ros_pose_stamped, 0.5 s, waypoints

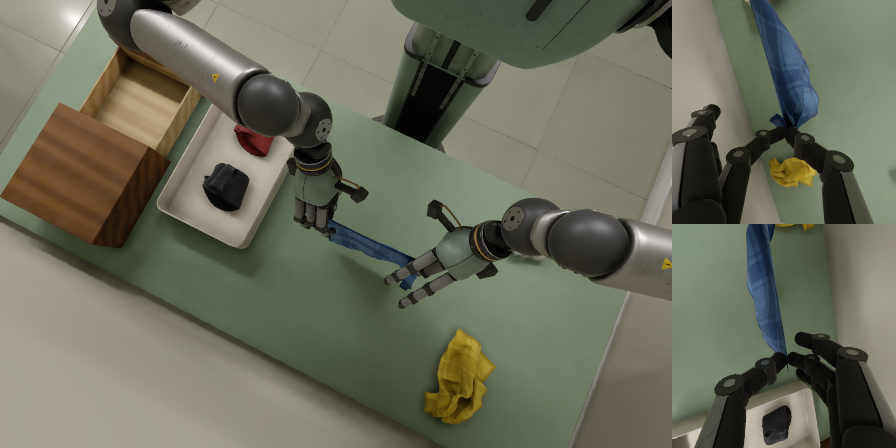R 415 -73 1071, 35 30 -89, 94 -8 34, 0, tips 0 -6 142, 23 21 147, 0 11 144, -23 21 147. L 415 129 1089, 35 -28 -89, -84 33 -43, 0, tips 0 10 145, 23 -78 145, 0 -5 148, -23 -87 142. Base. Camera 508 -5 1783, -12 -6 -99, -46 89 0
right_pose: {position: {x: 0.4149, y: -0.0734, z: 1.0705}, orientation: {x: 0.696, y: 0.677, z: 0.239, w: 0.015}}
right_gripper: {position: 0.0000}
right_thumb: {thumb_x: 0.0000, thumb_y: -0.0059, thumb_z: 0.1423}
right_index: {index_x: 0.0230, index_y: 0.0211, index_z: 0.1467}
right_middle: {middle_x: 0.0000, middle_y: 0.0107, middle_z: 0.1439}
right_ring: {ring_x: -0.0230, ring_y: 0.0209, ring_z: 0.1468}
left_pose: {position: {x: 0.4146, y: 0.1292, z: 1.0890}, orientation: {x: -0.535, y: 0.813, z: -0.220, w: 0.068}}
left_gripper: {position: 0.0000}
left_thumb: {thumb_x: 0.0000, thumb_y: 0.0100, thumb_z: 0.1451}
left_index: {index_x: 0.0230, index_y: -0.0779, index_z: 0.1452}
left_middle: {middle_x: 0.0000, middle_y: -0.0054, middle_z: 0.1475}
left_ring: {ring_x: -0.0230, ring_y: -0.0866, ring_z: 0.1416}
base: {forward: 0.0000, left: 0.0000, turn_left: 0.000}

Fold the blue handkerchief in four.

right_pose: {position: {x: 0.4145, y: -0.0743, z: 1.0747}, orientation: {x: 0.688, y: 0.690, z: 0.223, w: 0.024}}
right_thumb: {thumb_x: 0.0000, thumb_y: 0.0037, thumb_z: 0.1377}
right_index: {index_x: 0.0230, index_y: 0.0216, index_z: 0.1466}
right_middle: {middle_x: 0.0000, middle_y: -0.0039, middle_z: 0.1373}
right_ring: {ring_x: -0.0230, ring_y: 0.0208, ring_z: 0.1468}
left_pose: {position: {x: 0.4109, y: 0.1308, z: 1.0799}, orientation: {x: -0.557, y: 0.799, z: -0.217, w: 0.067}}
left_thumb: {thumb_x: 0.0000, thumb_y: -0.0178, thumb_z: 0.1279}
left_index: {index_x: 0.0230, index_y: -0.0778, index_z: 0.1453}
left_middle: {middle_x: 0.0000, middle_y: 0.0365, middle_z: 0.1158}
left_ring: {ring_x: -0.0230, ring_y: -0.0890, ring_z: 0.1393}
